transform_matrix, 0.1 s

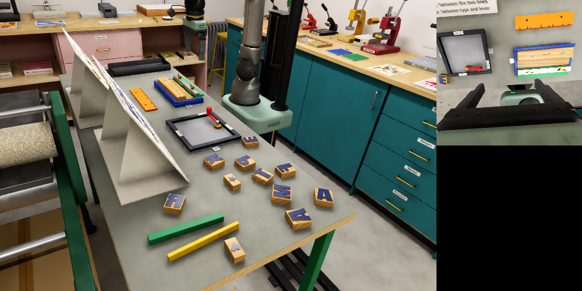R 388 120 231, 0 0 -100, 0 -100 0, 110. Base. Camera 897 1158 556, -44 -72 -54, -87 50 5
matrix: 1.000 0.000 0.000 0.388 0.000 -1.000 0.001 0.120 0.000 -0.001 -1.000 0.231; gripper: 0.110
base: 0.000 0.000 0.000

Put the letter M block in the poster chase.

matrix: 1.000 0.000 0.000 0.388 0.000 -1.000 0.000 0.121 0.000 0.000 -1.000 0.231
base: 0.001 0.053 0.000
